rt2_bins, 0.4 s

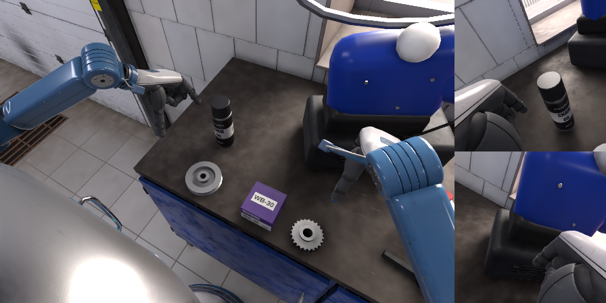R 603 -237 1048, 1 17 -99, 100 0 1, 94, tips 21 -12 176, 21 144 178, 9 62 106, -14 57 94, -30 55 85. L 565 267 1044, -3 -20 -98, -99 12 1, 100, tips 21 16 175, 21 -148 176, 9 -62 106, -14 -57 94, -31 -55 85. Camera 156 -217 1673, 46 36 -81, 52 -85 -9

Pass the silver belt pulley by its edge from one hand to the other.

0 93 189 105 159 129 127 80 128 129 128 128 128 128 128 128 128 128 128 128 128 128 128 81 86 94 95 131 111 68 128 128 128 128 128 128 128 128 128 128 128 128 128 128 128
